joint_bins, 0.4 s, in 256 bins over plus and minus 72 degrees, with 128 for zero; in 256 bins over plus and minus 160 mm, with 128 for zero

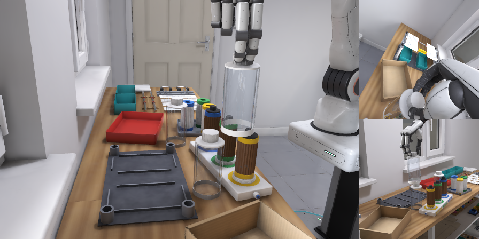R joints -6 12 75 5 87 -83, 620 183 408, -3 -1 -100, 49 87 -2, 34, tips 21 38 176, 33 93 178, 9 94 178, -14 61 80, -31 59 72. Torso joints 468. Base. Camera 1004 760 484, -35 -87 -33, -93 37 3

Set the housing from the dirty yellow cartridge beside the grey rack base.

121 133 139 132 96 156 35 128 128 128 128 128 128 128 128 128 128 128 128 128 128 128 128 128 128 128
